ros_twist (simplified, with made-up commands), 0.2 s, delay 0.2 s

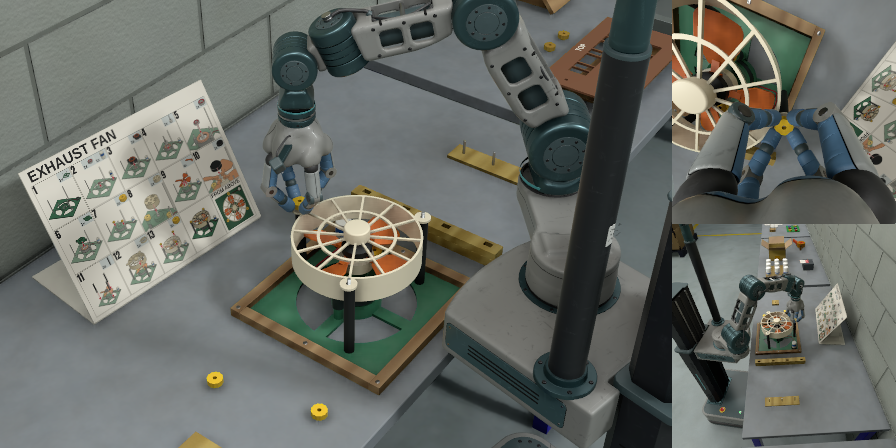R 464 209 967, 0 0 -100, 97 -24 0, 17, tips 0 -18 156, 18 0 157, 0 18 157, -18 0 157. Base. Camera -609 1089 2024, 58 -52 -63, -67 -74 0

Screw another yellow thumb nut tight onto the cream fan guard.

twist: {linear: {x: 0.000, y: 0.000, z: 0.000}, angular: {x: 0.00, y: 0.00, z: 0.00}}
gripper: {position: 0.025}
thumb: {thumb_x: 0.000, thumb_y: -0.037, thumb_z: 0.009}
index: {index_x: 0.046, index_y: 0.000, index_z: 0.014}
middle: {middle_x: 0.000, middle_y: 0.044, middle_z: 0.014}
ring: {ring_x: -0.047, ring_y: 0.000, ring_z: 0.014}
cmd_vel: {linear: {x: 0.000, y: 0.000}, angular: {z: 0.00}}
